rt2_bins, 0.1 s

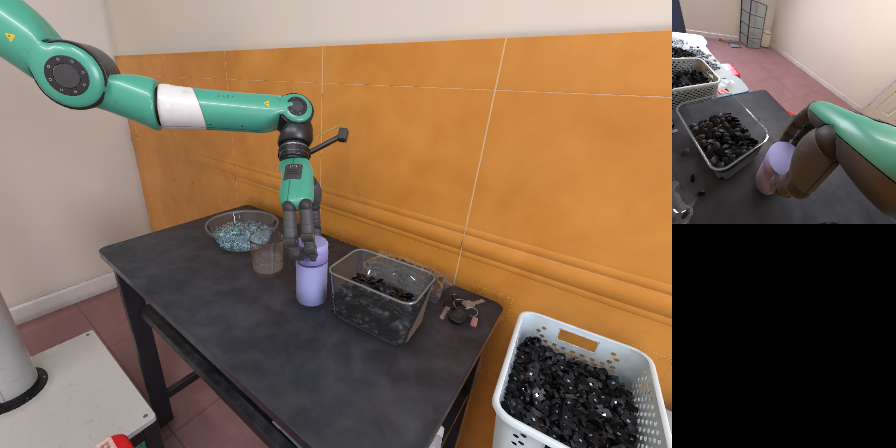R 584 479 133, 16 11 -98, 51 -86 -2, 56, tips 21 18 153, 31 94 154, 5 94 154. Camera 980 58 428, -57 72 -40, 77 63 3

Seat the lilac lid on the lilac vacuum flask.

0 128 128 129 127 128 118 167 128 128 128 128 128 128 128 128 128
